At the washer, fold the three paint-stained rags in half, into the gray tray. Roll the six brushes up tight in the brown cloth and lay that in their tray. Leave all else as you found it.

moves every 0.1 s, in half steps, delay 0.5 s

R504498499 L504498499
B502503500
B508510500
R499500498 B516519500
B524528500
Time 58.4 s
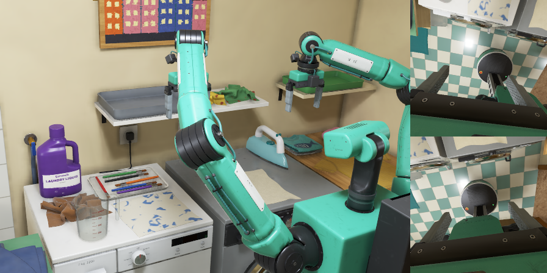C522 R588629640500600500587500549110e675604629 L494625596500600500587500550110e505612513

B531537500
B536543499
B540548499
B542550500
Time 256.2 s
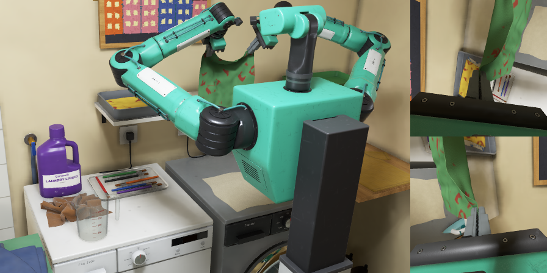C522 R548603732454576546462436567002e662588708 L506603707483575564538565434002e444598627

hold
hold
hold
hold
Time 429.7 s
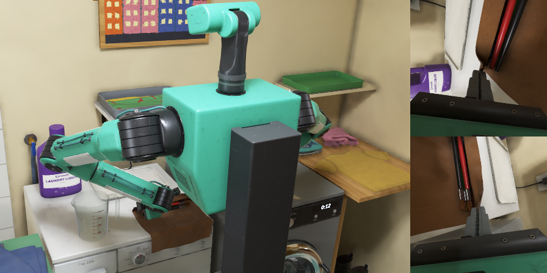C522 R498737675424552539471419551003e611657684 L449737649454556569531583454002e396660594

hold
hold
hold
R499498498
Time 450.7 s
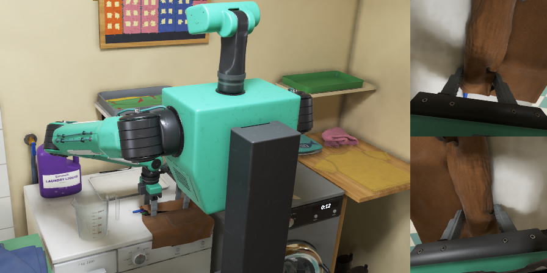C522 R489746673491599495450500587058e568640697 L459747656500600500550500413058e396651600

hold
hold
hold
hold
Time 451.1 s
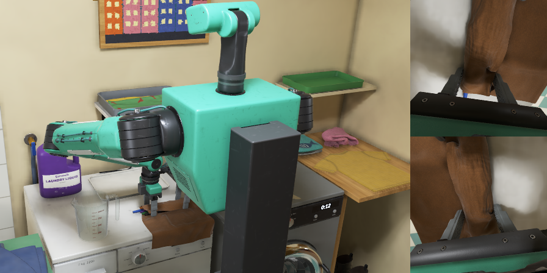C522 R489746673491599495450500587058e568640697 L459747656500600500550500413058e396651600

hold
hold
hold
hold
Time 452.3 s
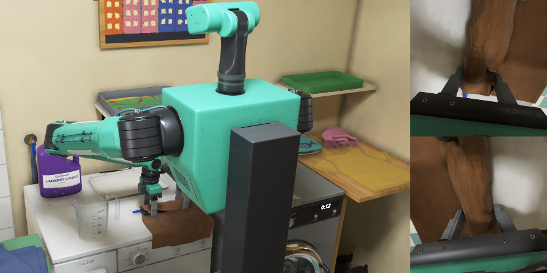C522 R489746673491599495450500587058e568640697 L459747656500600500550500413058e396651600

hold
hold
hold
hold
hold
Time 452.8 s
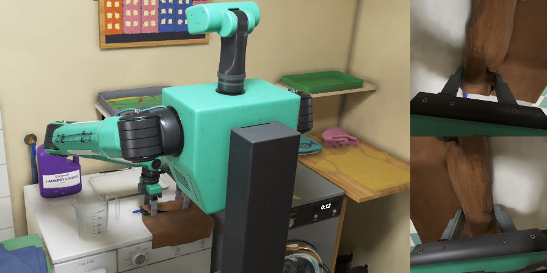C522 R489746673491599495450500587058e568640697 L459747656500600500550500413058e396651600

hold
hold
hold
hold
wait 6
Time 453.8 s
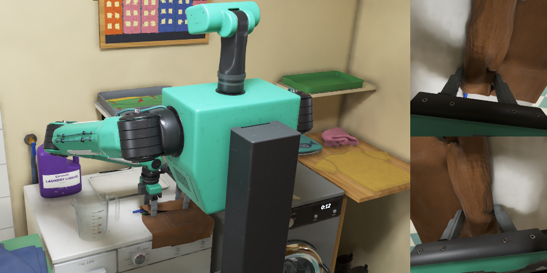C522 R489746673491599495450500587058e568640697 L459747656500600500550500413058e396651600

hold
hold
hold
hold
L499496498
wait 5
R501498496
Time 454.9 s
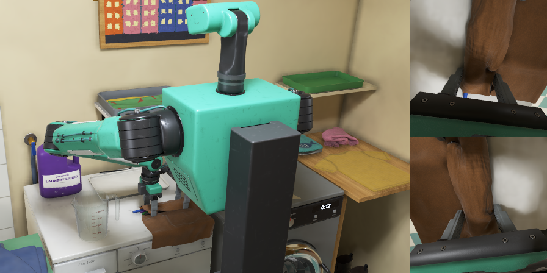C522 R489746673491599495450500587058e568640697 L458746656500600500550500413058e396651600

hold
hold
hold
hold
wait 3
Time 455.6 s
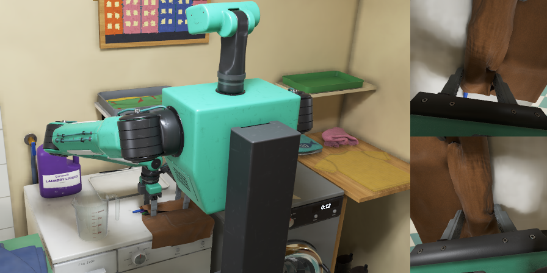C522 R489746673491599495450500587058e568640697 L458746656500600500550500413058e396651600

R501494497500500500507 L502496499500500500506
R501490497500500500512 L502492499500500500512
R500484500 L501484497
R500476500 L501476497
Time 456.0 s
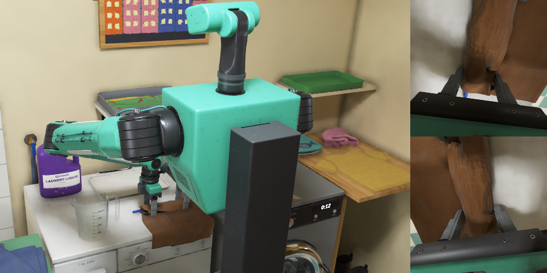C522 R489746673491599495450500587058e568640697 L458746656500600500550500413058e396651600

R502468499 L501468497
R506466498500498500496 L501466496500500500496
R513466500 L498466492
R522466503500500500493 L493466490500500500496
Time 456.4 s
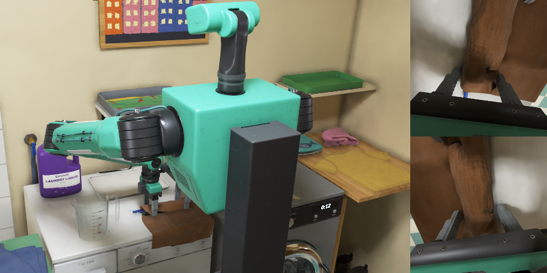C522 R489745673491599495450500587070e569640697 L459745656500600500550500413070e396650600

R529466505 L491466486
R531470505e528474503 L491470486
R525476505 L492476488
R518484503 L493484492
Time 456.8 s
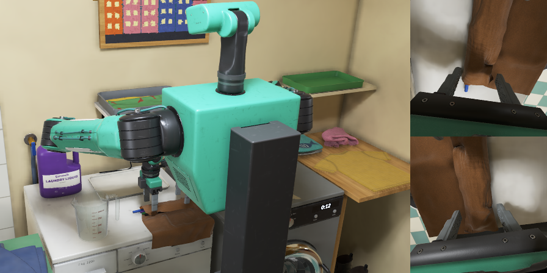C522 R489739673491599495450500586066e570637697 L459739655500600500550500413066e395648600

R508492499 L498492494
L501496497500500500497
R501498497
hold
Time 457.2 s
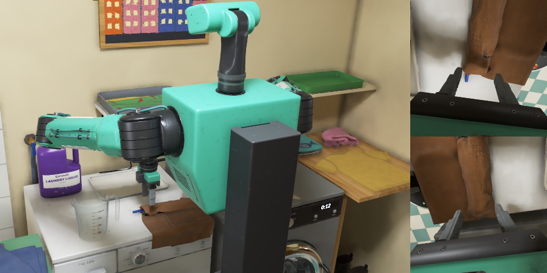C522 R495732675491599495450500587061e577632698 L457733653500600500550500413062e391644598

hold
hold
R495502497 L500502500500500500503
R490506495500500500507 L503506501500500500510
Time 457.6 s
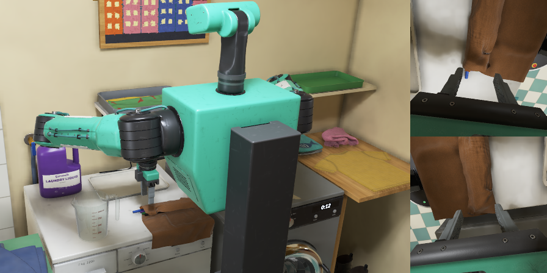C522 R497731675491599494450500587061e579630698 L456731653500600500550500413059e390643597

R482512491 L506514504e510504511
R475518489500500500508 L508520506501500502507
R471522488 L509524508
R471526488501500502503 L507526508502500499504
R476528491 L506528506
R482526491 L506526504
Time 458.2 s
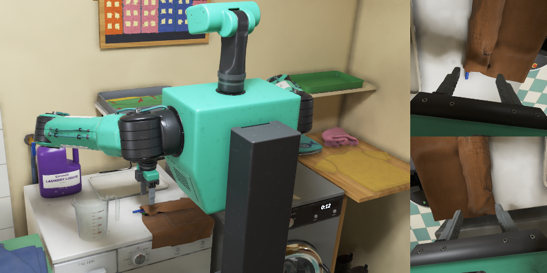C522 R496732675491599494450501587068e578630698 L456732653500600500550499413069e391643597

R490526495 L504526501
R497526497 L502526499
R501524497 L499524498
R501518497 L501520497
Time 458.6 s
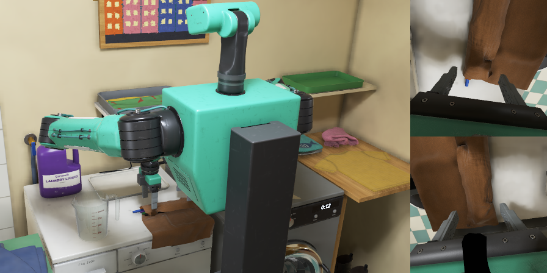C522 R490736673491599494450501587079e572635698 L458737655500600500550500413080e393645600

R499512498 L501514497
R499508498e489500499 L501508497
Re489498499
hold
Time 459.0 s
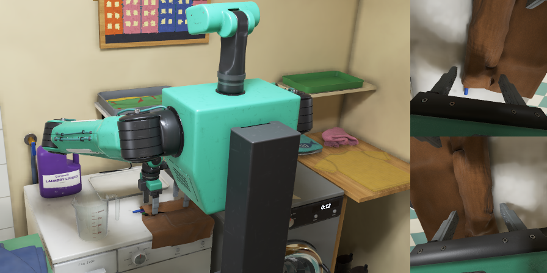C522 R487743672491599494450500587079e568639697 L459743656500600500550500413080e395649600

hold
hold
R501498497502500499497 L500498500500500500497
R501498497502500499496
